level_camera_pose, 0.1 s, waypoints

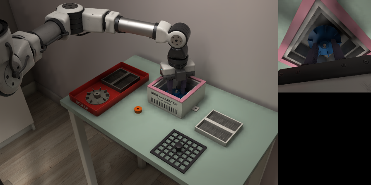R 105 632 821, 0 100 1, 98 0 19, 36. Base. Camera 674, -3 61 79, 100 5 0
R526658455500600501598500519036 B500500500

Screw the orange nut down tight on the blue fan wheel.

R524649455500600500598500519036
